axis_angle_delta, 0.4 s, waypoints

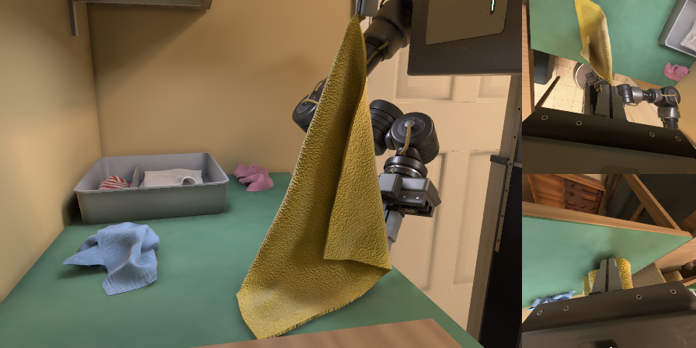R 341 160 46, 48 45 -75, -56 81 14, 2. L 385 152 400, 0 -21 -98, 14 -97 20, 2. Base. Camera 617 674 301, -16 -96 -24, -99 16 0

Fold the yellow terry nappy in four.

right position: 0.0 -5.4 1.4; rotation: -0.02 -0.17 0.99 12.9; gripper: 0.0
left position: -0.3 0.9 -0.3; rotation: -0.09 -0.14 -0.99 10.6; gripper: 0.2
base: 0.0 0.0 0.0
